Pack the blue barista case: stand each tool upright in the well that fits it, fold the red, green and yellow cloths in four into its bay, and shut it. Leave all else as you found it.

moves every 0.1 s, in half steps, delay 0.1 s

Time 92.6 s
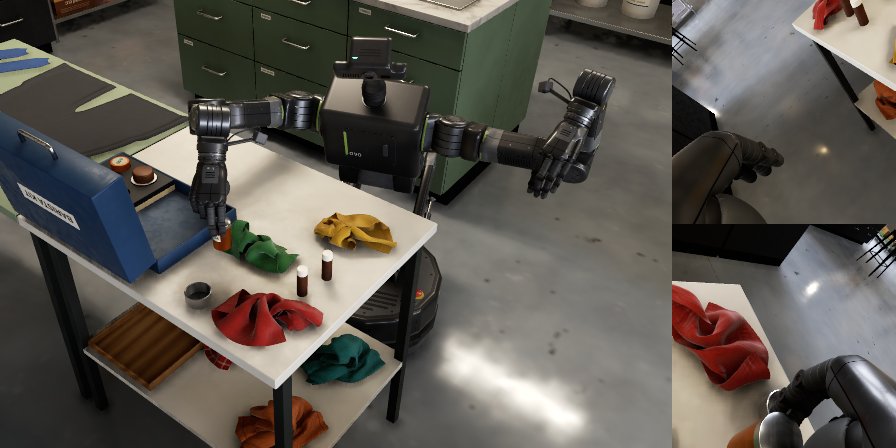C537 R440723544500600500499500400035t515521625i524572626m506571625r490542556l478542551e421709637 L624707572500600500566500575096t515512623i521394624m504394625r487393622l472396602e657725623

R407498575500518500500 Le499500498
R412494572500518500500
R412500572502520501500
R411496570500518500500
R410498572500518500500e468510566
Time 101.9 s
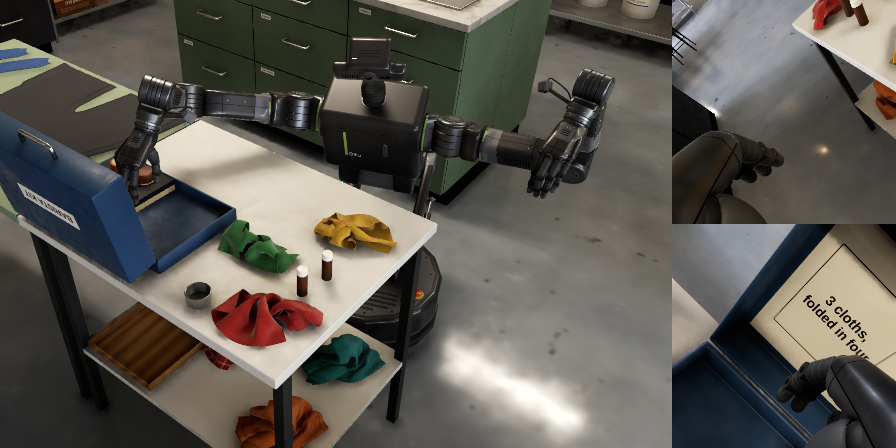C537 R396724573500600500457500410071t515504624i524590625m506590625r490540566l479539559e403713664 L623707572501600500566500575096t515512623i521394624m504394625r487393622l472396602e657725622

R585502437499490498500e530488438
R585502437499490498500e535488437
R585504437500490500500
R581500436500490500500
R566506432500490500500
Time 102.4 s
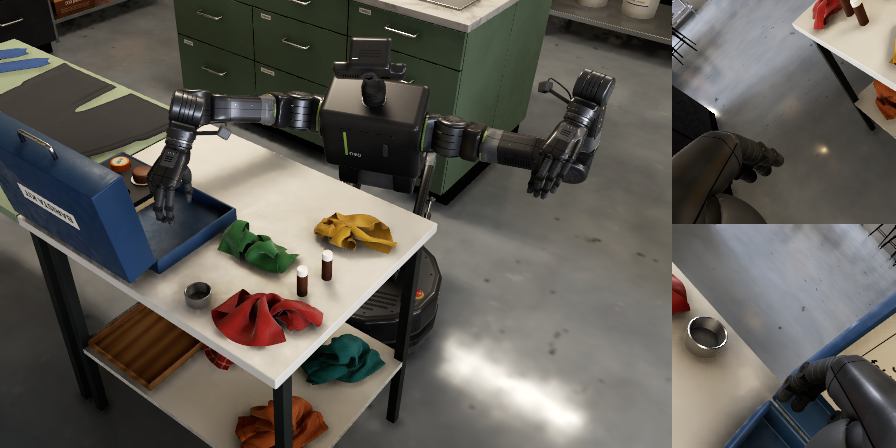C537 R418725556500600500466500406071t515504624i524590625m506590625r490540566l479539559e411710649 L623707572501600500566500575096t515512623i521394624m504394625r487393622l472396602e657725622

R549512425498492499500
R532518420
R522520417498496499500
R518518416
R518520418499496502500
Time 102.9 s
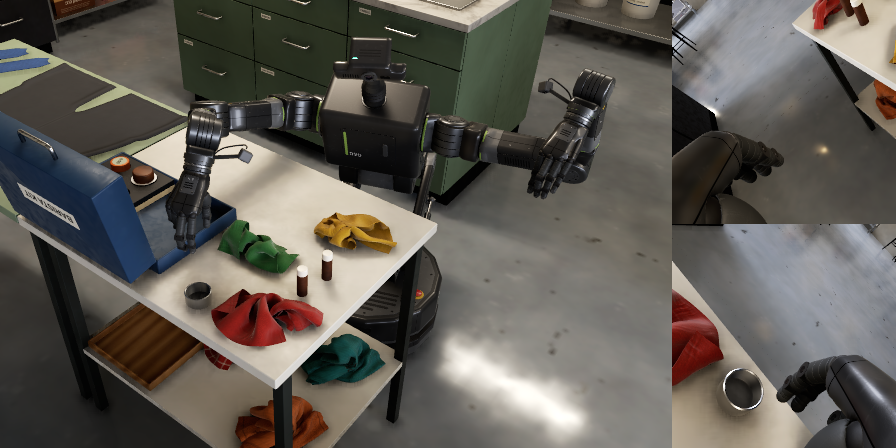C537 R431729536501600500471501404071t515504624i524590625m506590625r490540566l479539559e426710632 L624707572501600500566500575096t515512623i521394624m504394625r487393622l472396602e657725622

R507524431
R496526449498500501500
R489518472
R495510488e572496475
Re544496486
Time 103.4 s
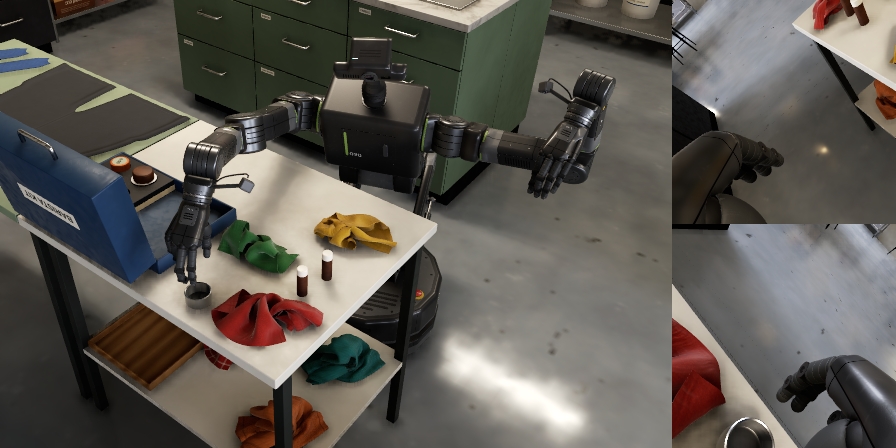C537 R433735520500600501473501404072t515504624i524590625m506590625r490540566l479539559e450709618 L624707572500600500566500575096t515512623i521394624m504394625r487393622l472396602e657725622

hold
hold
R498498506
hold
hold
R498510506498500501500e449518510
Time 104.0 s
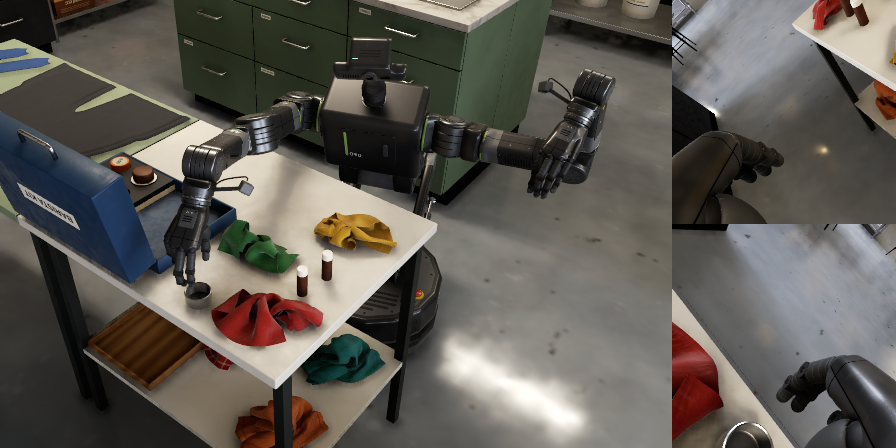C537 R432735519500600500473500404072t515504624i524590625m506590625r490540566l479539559e455708616 L623707572500600500566500575096t515512623i521394624m504394625r487393622l472396602e657725622

R498524506496500501500e417530522
R495536509496500501500
R498540506494500500500
R501534504494500500500
R500522506
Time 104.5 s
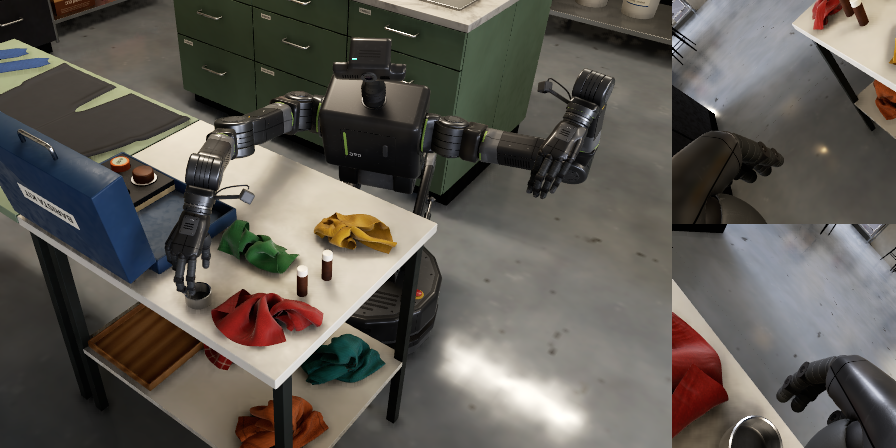C537 R432742519499600497473496404072t515504624i524590625m506590625r490540566l479539559e440714621 L623707572501600500566500575096t515512623i521394624m504394625r487393622l472396602e657725622

hold
hold
hold
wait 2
R499498504
R496500505
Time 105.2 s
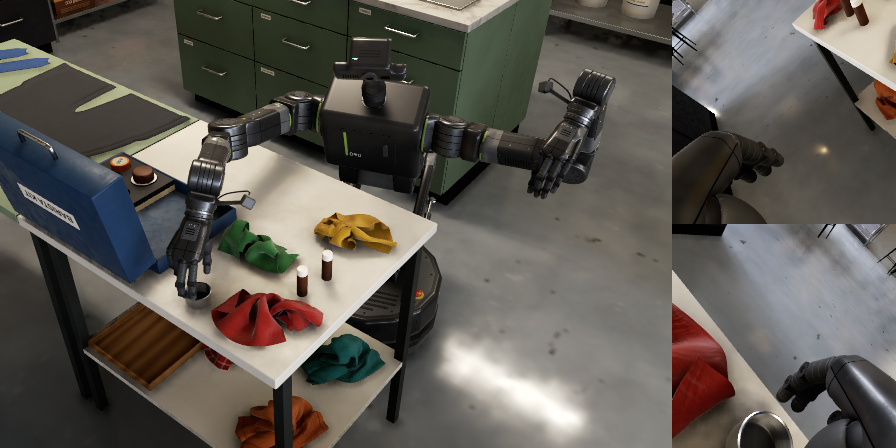C537 R432745520499600495473495404072t515504624i524590625m506590625r490540566l479539559e436716622 L624707572500600500566500575096t515512623i521394624m504394625r487393622l472396602e657725622

hold
hold
hold
R497502497
R496510493498500501500
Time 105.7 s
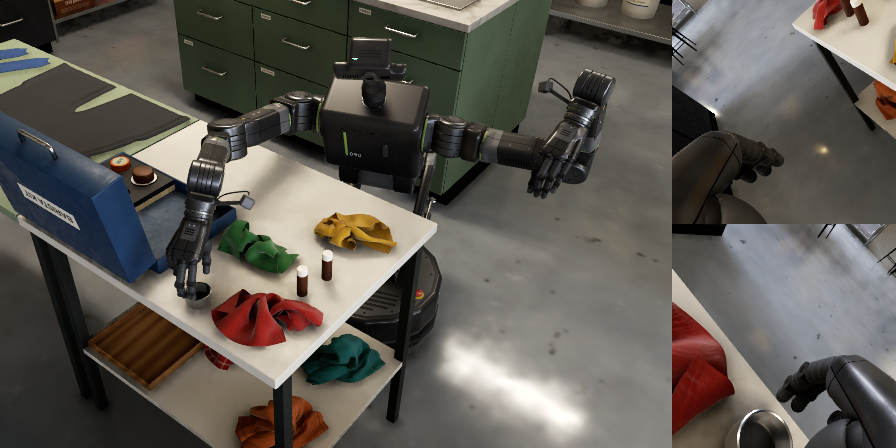C537 R432745520499600495473495404072t515504624i524590625m506590625r490540566l479539559e436717622 L624707572500600500566500575096t515512623i521394624m504394625r487393622l472396602e657725622

R497518495
R498520499
R498520501
R499520502500498500500
R499514504
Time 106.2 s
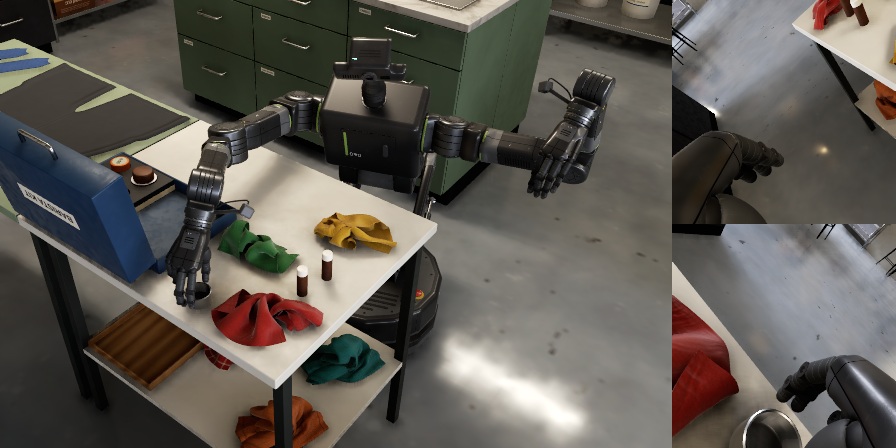C537 R431750518498600494473494404072t515504624i524590625m506590625r490540566l479539559e436719622 L624707572500600500566500575096t515512623i521394624m504394625r487393622l472396602e657725622

R499504504
hold
hold
Rt500504500i500497500m500497500
Rt500506500i500495500m500495500
Rt500506500i500495500m500495500
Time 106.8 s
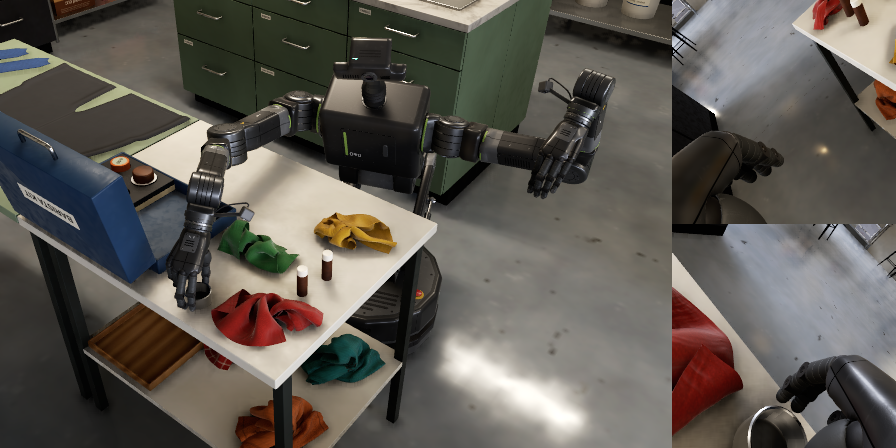C537 R431751518498600494474494404068t515505624i524588625m506589625r490540566l479539559e436720622 L624707572500600500566500575096t515512623i521394624m504394625r487393622l472396602e657725622

Rt500505500i500495500m500495500
Rt500505500i500495500m500495500
Rt500504500i500495500m500495500
Rt500504500i500495500m500495500
Rt500499500i499500500m500495500
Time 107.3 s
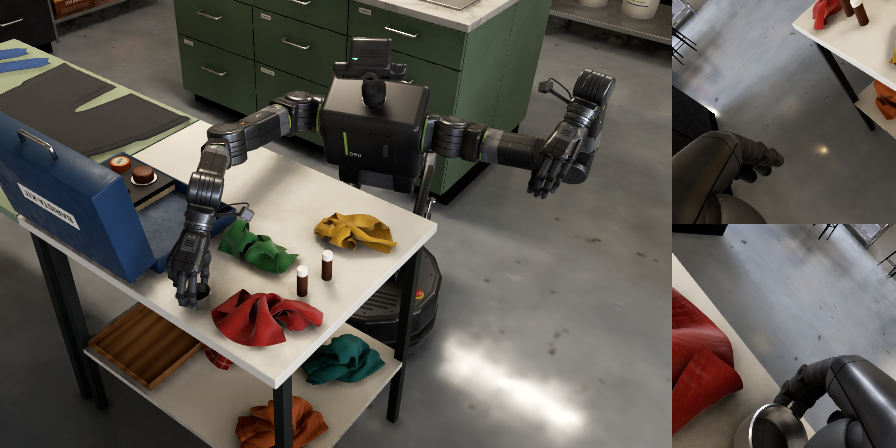C537 R431751518498600495474494404054t515512624i524581625m506581625r490540566l479539559e436720622 L624707572500600500566500575096t515512623i521394624m504394625r487393622l472396602e657725622

Rt500502500i500499500m501500500
Rt501508500i500497500m500499500r500501499l500500499
Rt501513499i500495499m500497499r500500497l500500497
Ri499494499m500495499
Rt500512499i499493500m500494499r500500497l501500497
Ri499493500r500500497
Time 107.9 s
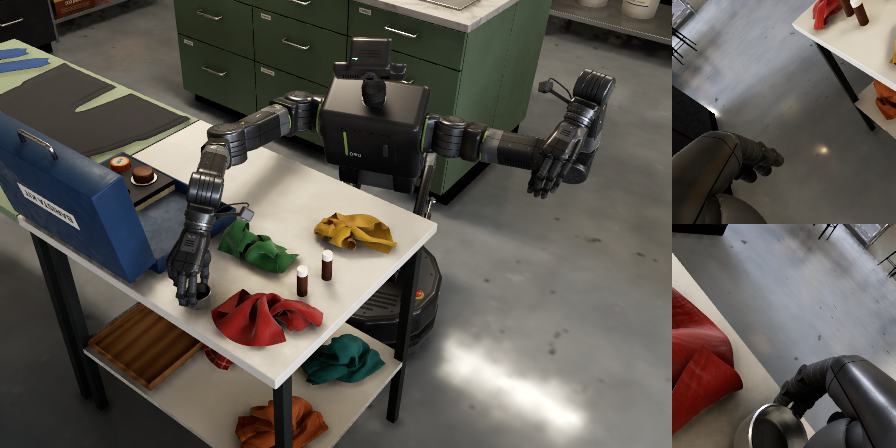C537 R431751518498600495474494404052t515514624i524580625m506580625r490540563l479540557e436720622 L624707572500600500566500575096t515512623i521394624m504394625r487393622l472396602e657725622

Rr500500497l501501498
Rr500500497l500500498
hold
Rt501512499r500501497l500500498
R499492504
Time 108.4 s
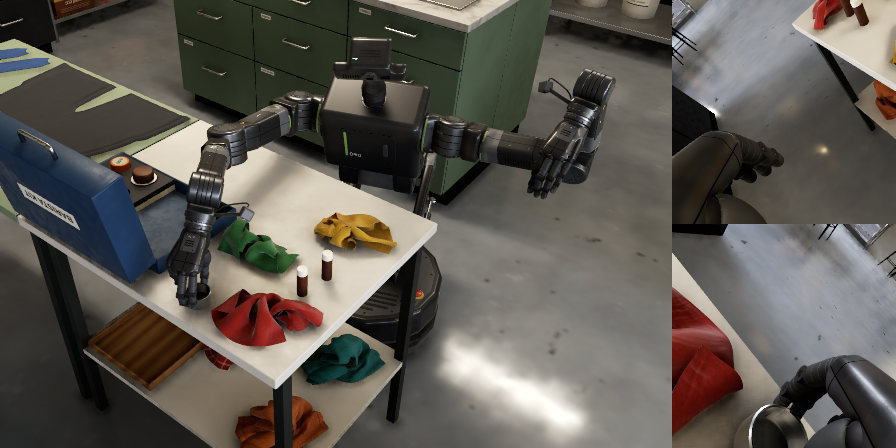C537 R431751518498600495474494404051t515513624i524580626m506580625r491540559l479540554e436720622 L624707572500600500566500575096t515512623i521394624m504394625r487393622l472396602e657725622

R501484504
R502470509r499501499l500501499
R504458514
R507450525
R515448542r500501499l500501499e470472525
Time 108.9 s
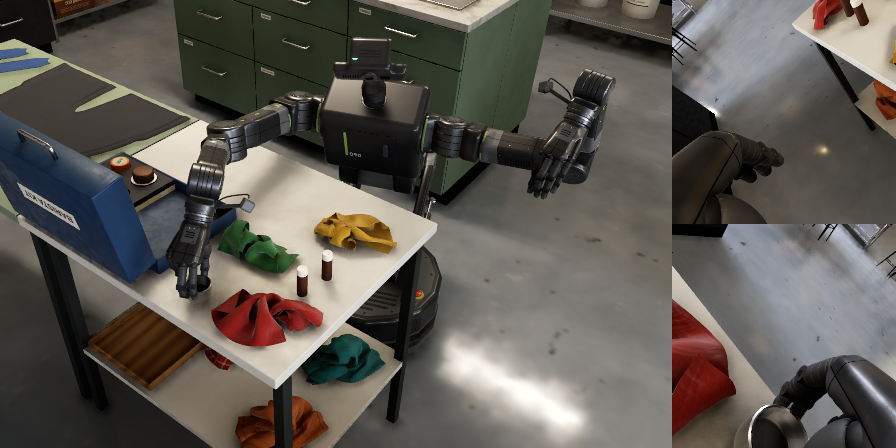C537 R432745519498600494474494404051t515513625i524580626m506580625r490541557l479541552e436718622 L624707572500600500566500575096t515512623i521394624m504394625r487393622l472396602e657725622

R513448556
R508452567
R496460578501496498500
R482468591501494498500
R466478596501492498500
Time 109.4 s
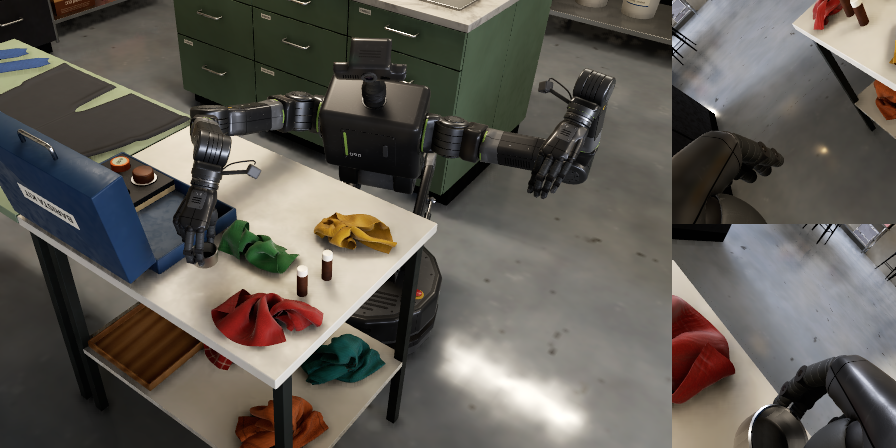C537 R433734535498600494475494403051t515513625i524580626m506580625r490542556l478542551e423713633 L624707572500600500566500575096t515512623i521394624m504394625r487393622l472396602e657725622

R451484596502492501500
R438490592502492501500e443506581
R427494585501492498500
R419496579501492498500
R415500579502492499500
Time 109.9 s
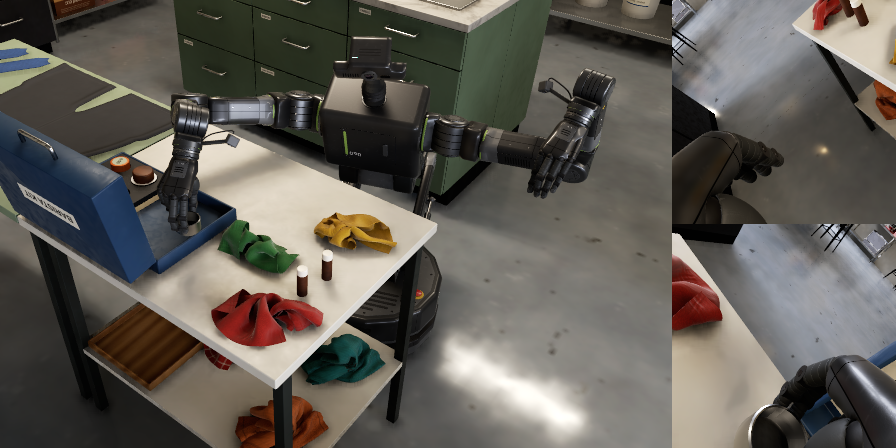C537 R419731558499600494481493402051t515513625i524580626m506580625r490542556l478542551e407714653 L624707572500600500566500575096t515512623i521394624m504394625r487393622l472396602e657725623

R417498578502492501500
R417498578500494500500
R416498580500494500500
R417498578500494500500
R419498579500492500500
